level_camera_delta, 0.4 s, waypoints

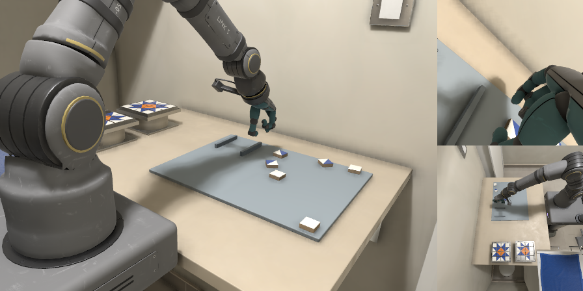R 117 288 819, 0 100 0, 71 0 71, 21, tips 14 16 91, 14 63 91, 5 36 62. Base. Camera 346, 1 36 93, 100 -3 0

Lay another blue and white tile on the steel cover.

R552522485501502500501t500500500i500500501m500500500 B500500500
